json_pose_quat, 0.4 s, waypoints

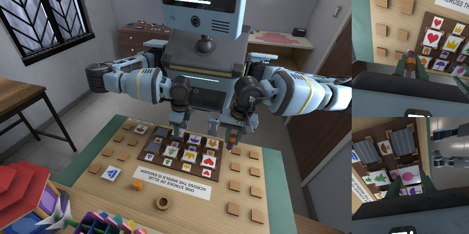R 367 -36 915, 0 0 -100, -100 -1 0, 49. L 407 178 967, 0 0 -100, 0 -100 0, 24. Base. Camera 880 101 1434, -74 -22 -64, -30 95 2
{"right": {"position": [0.367, -0.036, 0.915], "rotation": [0.001, 0.710, -0.705, 0.002], "gripper": 0.049}, "left": {"position": [0.407, 0.178, 0.967], "rotation": [0.001, 1.000, 0.000, 0.002], "gripper": 0.024}, "base": [0.000, 0.000, 0.000]}

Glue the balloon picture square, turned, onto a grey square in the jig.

{"right": {"position": [0.367, -0.036, 0.895], "gripper": 0.046}, "left": {"gripper": 0.015}}
